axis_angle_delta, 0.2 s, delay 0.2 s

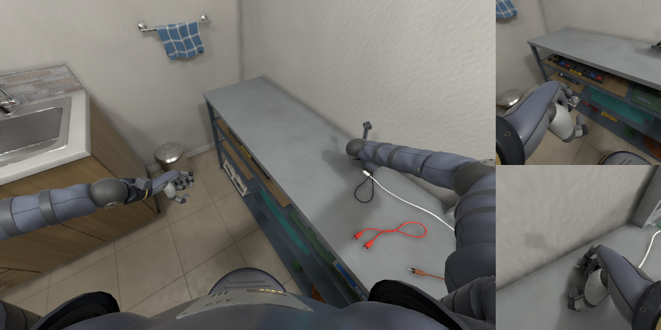R 606 -559 6, 53 -23 -82, -40 -92 0, 35, tips 15 13 111, 15 82 112, 6 44 74, -10 40 66, -21 39 60. L 411 182 90, -10 -56 -82, -98 18 0, 13, tips 17 -27 107, 17 -67 107, 7 -44 74, -10 -40 66, -22 -39 60. Base. Head -2 52. Camera 125 -3 595, 62 -2 -79, -3 -100 0

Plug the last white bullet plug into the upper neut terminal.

right position: 0.9 1.7 0.0; rotation: 0.35 -0.93 -0.13 0.1; gripper: 3.5; thumb: 0.0 0.0 0.0; index: 0.0 -0.1 0.0; middle: -0.1 0.0 0.0; ring: -0.1 0.0 0.0; little: 0.0 0.0 0.0
left position: 0.0 0.0 0.0; gripper: 1.3; thumb: 0.0 0.0 0.0; index: 0.1 0.0 0.0; middle: 0.0 0.0 0.0; ring: 0.0 0.0 0.0; little: 0.0 0.0 -0.1
base: 0.0 0.0 0.0
